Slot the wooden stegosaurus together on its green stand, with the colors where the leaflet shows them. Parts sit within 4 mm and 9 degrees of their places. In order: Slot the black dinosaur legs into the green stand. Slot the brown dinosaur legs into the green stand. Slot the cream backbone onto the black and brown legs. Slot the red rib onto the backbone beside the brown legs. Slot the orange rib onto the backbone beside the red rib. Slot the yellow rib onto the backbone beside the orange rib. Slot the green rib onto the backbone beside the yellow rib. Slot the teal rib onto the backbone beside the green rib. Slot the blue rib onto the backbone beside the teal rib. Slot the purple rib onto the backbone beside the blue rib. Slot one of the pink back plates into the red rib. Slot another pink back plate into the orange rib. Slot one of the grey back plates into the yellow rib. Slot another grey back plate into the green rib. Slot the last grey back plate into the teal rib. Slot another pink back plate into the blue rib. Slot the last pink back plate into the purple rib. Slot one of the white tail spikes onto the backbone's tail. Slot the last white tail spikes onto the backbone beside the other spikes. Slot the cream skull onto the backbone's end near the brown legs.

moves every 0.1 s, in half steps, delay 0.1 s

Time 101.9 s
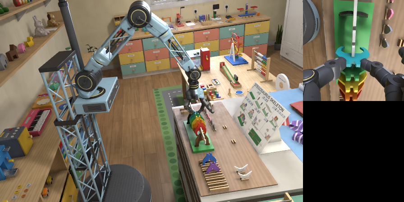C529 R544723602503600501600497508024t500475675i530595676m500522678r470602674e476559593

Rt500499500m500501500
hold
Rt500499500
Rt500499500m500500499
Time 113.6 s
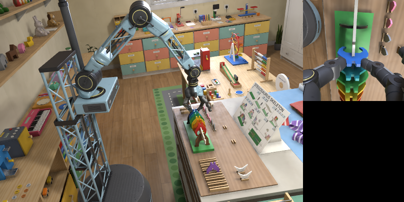C529 R544724609502600501600498508027t500474676i530594676m500524678r470595676e476560596

Rt500498500m500502500
Rt500497500m500503500
hold
Ri500510495r500510495
R500498500t500499500i500519489m500501500r500519489
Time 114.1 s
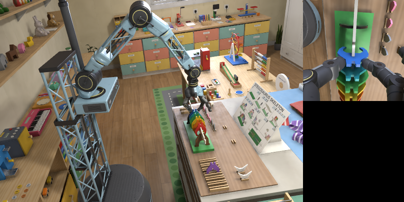C529 R544724609501600501600498508032t500471676i530595676m500527678r470595676e476560596

R500478500t500496500i500520488m500503500r500520488
R500454498t500498500i500518488m500502500r500518488
R500454469t500496500i500512491m500504500r500512491
R503472431t500499500i500508494m500502500r500508494
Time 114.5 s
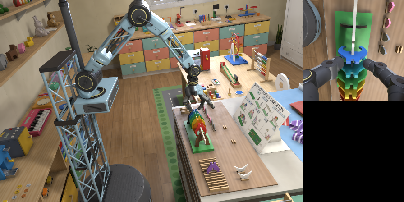C529 R544718609502600500600498508037t500469676i530618662m500529678r470619662e472556595

R510498399t500499500
R511508388i500502498r500502498e501514430
R507514387e502518427
R509514386t500499500i500501499m500501500
